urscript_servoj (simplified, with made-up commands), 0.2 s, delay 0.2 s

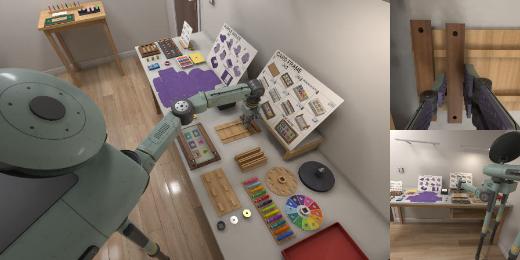R joints -7 97 93 50 -97 -93 -96, 874 -206 34, 0 0 -100, -80 60 0, 22. Torso joints 619. Base. Camera 92 -416 920, 51 38 -77, 55 -83 -4
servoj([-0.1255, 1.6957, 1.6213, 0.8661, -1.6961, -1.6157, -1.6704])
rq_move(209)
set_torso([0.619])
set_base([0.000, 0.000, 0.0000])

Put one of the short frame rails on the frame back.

servoj([-0.1189, 1.7186, 1.6025, 0.8496, -1.7002, -1.6467, -1.6633])
rq_move(228)
